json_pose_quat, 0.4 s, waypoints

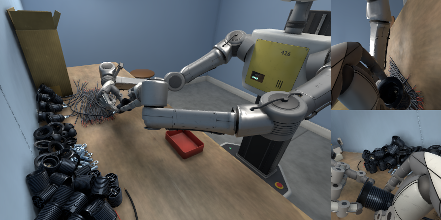R 747 -228 80, -32 76 -56, 86 48 16, 17, tips 15 26 134, 17 71 135, 7 48 68, -11 46 60. L 722 -203 106, 49 -61 -63, 72 69 -11, 33, tips 13 -15 134, 16 -82 135, 7 -47 74, -11 -43 65. Camera 934 392 455, -47 -72 -51, -85 53 4
{"right": {"position": [0.747, -0.228, 0.080], "rotation": [0.362, -0.417, -0.779, -0.296], "gripper": 0.017, "thumb": [0.015, 0.026, 0.134], "index": [0.017, 0.071, 0.135], "middle": [0.007, 0.048, 0.068], "ring": [-0.011, 0.046, 0.060]}, "left": {"position": [0.722, -0.203, 0.106], "rotation": [0.376, 0.332, 0.838, -0.215], "gripper": 0.033, "thumb": [0.013, -0.015, 0.134], "index": [0.016, -0.082, 0.135], "middle": [0.007, -0.047, 0.074], "ring": [-0.011, -0.043, 0.065]}}

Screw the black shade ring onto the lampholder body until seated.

{"right": {"position": [0.747, -0.227, 0.081], "rotation": [0.361, -0.417, -0.780, -0.296], "gripper": 0.002, "thumb": [0.014, 0.066, 0.118], "index": [0.024, 0.031, 0.115], "ring": [-0.011, 0.045, 0.060]}, "left": {"position": [0.724, -0.202, 0.106], "rotation": [0.424, 0.656, 0.623, -0.036], "gripper": 0.018, "thumb": [0.013, -0.024, 0.133], "index": [0.017, -0.074, 0.134], "middle": [0.007, -0.047, 0.069], "ring": [-0.011, -0.045, 0.061]}}
